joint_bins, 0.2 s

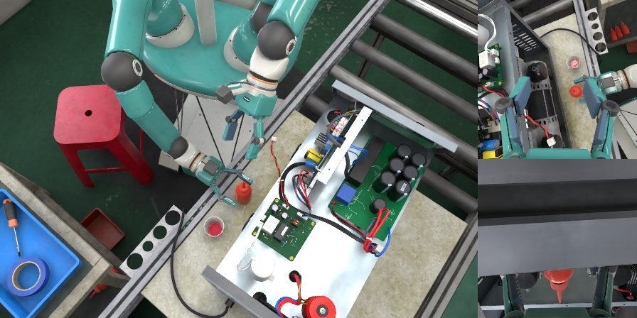R joints -22 83 94 127 60 -3, 472 258 803, 24 96 -16, -97 24 0, 68. L joints -2 -11 130 -35 20 165, 457 251 1103, 69 -8 -72, -46 -81 -36, 70. Torso joints 534. Camera 777 377 1876, -35 -14 -93, -35 94 -1

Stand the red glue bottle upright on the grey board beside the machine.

135 120 143 124 132 122 182 128 128 128 128 128 128 187 128
